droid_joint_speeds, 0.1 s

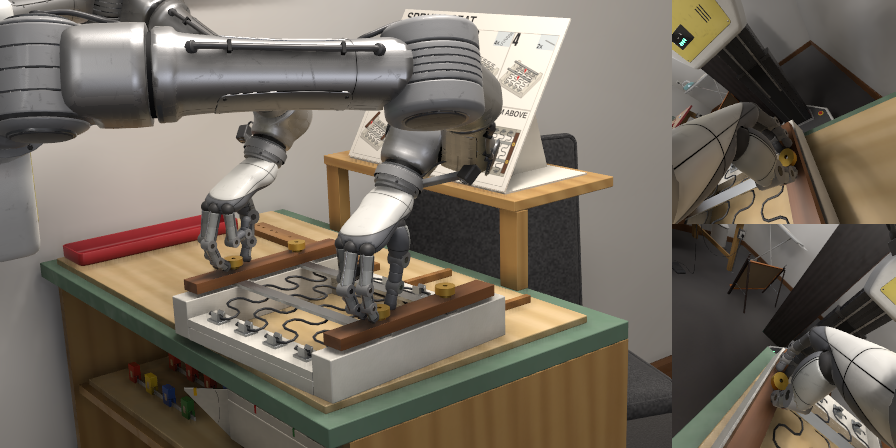R joints 79 45 -95 78 -65 95 33, 527 -186 111, 0 1 -100, -98 -20 0, 30, tips 15 27 134, 26 73 135, 7 74 135, -11 44 71. L joints 90 46 -100 103 131 -72 -110, 500 135 111, 1 1 -100, 98 20 1, 30, tips 15 -27 134, 26 -73 135, 7 -74 135, -11 -43 71. Torso joints 752. Base. Camera -288 -1266 592, 55 79 -26, 81 -58 -5

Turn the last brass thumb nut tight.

[0.27, -0.14, -0.17, 0.44, -0.80, 0.19, -1.33, 0.71, 0.000, 0.000, 0.000, 0.000, 0.000, 0.000, 0.000, 0.000, 0.000, 0.000, 0.000, 0.000, 0.11, 0.48, -0.31, 0.44, 0.17, 1.34, 1.33, 0.71, 0.000, 0.000, 0.000, 0.000, 0.000, 0.000, 0.000, 0.000, 0.000, 0.000, 0.000, 0.000, -0.006, 0.000, 0.000, 0.00]
